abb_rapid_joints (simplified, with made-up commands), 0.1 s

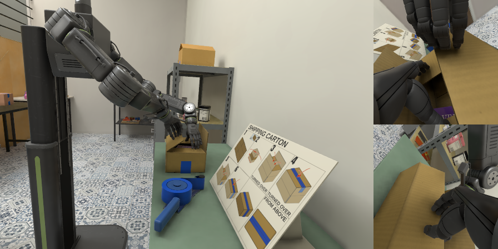R joints 49 34 -89 106 17 -44 19, 463 -13 912, 38 -9 -92, 38 92 7, 30, tips 12 18 105, 17 61 106, 3 60 105, -11 61 102, -23 63 92. L joints 44 11 -53 48 78 -59 -66, 545 25 851, -5 -3 -100, -16 99 -2, 81, tips 12 31 89, 18 -110 90, 3 -110 91, -10 -111 88, -26 -105 70. Torso joints 862. Base. Camera 397 -970 1165, 12 97 -20, 99 -11 6
T_ROB_R: MoveAbsJ [49.5,34.3,-89.0,106.0,16.7,-43.6,18.9], v10, fine, tool0;
T_ROB_R: g_MoveTo 30.1;
T_ROB_R: Set_thumb [12.3,17.8,104.8];
T_ROB_R: Set_index [17.5,60.7,105.6];
T_ROB_R: Set_middle [3.2,60.3,104.9];
T_ROB_R: Set_ring [-10.6,60.8,102.1];
T_ROB_R: Set_little [-22.9,62.7,91.8];
T_ROB_L: MoveAbsJ [44.4,10.7,-53.2,48.2,78.4,-58.6,-66.5], v10, fine, tool0;
T_ROB_L: g_MoveTo 80.6;
T_ROB_L: Set_thumb [12.3,31.2,88.7];
T_ROB_L: Set_index [17.6,-110.0,89.8];
T_ROB_L: Set_middle [3.1,-110.3,90.6];
T_ROB_L: Set_ring [-10.3,-110.8,87.9];
T_ROB_L: Set_little [-25.8,-105.3,69.7];
Set_torso [861.9];
Set_base [0.0,0.0,0.0];

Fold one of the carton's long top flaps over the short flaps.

T_ROB_R: MoveAbsJ [54.2,32.9,-93.8,96.4,34.9,-32.5,13.4], v400, fine, tool0;
T_ROB_R: g_MoveTo 30.4;
T_ROB_R: Set_thumb [13.1,17.0,104.4];
T_ROB_R: Set_index [17.7,61.3,105.7];
T_ROB_R: Set_middle [3.2,61.5,105.4];
T_ROB_R: Set_ring [-10.6,63.2,103.1];
T_ROB_R: Set_little [-22.9,62.9,91.8];
T_ROB_L: MoveAbsJ [44.4,10.3,-53.0,47.1,78.7,-58.5,-67.3], v50, fine, tool0;
T_ROB_L: Set_thumb [10.3,30.2,89.6];
T_ROB_L: Set_index [17.5,-109.9,90.1];
T_ROB_L: Set_middle [2.8,-106.1,92.7];
T_ROB_L: Set_ring [-10.8,-111.5,87.1];
T_ROB_L: Set_little [-25.6,-105.5,69.7];
